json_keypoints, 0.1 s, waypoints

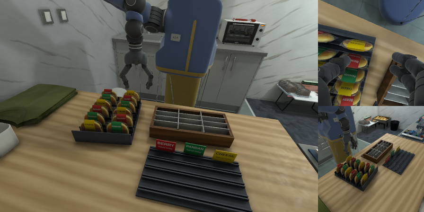R 533 -151 146, 0 2 -100, -43 90 2, 86, tips 0 -55 176, 15 53 178, -15 53 178. Base. Camera 1167 160 503, -79 -23 -57, -31 95 5
{"arm": {"points": [533.1, -153.3, 266.1, 555.5, -198.4, 145.0, 509.8, -103.0, 147.3], "thumb": [0.0, -55.2, 176.4], "index": [15.2, 53.4, 177.8], "middle": [-15.2, 52.9, 178.3]}, "base": [0.0, 0.0, 0.000]}

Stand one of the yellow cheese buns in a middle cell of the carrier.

{"arm": {"points": [526.0, -196.6, 253.4, 548.4, -242.9, 132.9, 501.5, -148.6, 133.9], "thumb": [0.0, -55.1, 176.5], "index": [15.2, 53.7, 177.8], "middle": [-15.2, 52.8, 178.3]}, "base": [-0.2, 0.4, -0.001]}
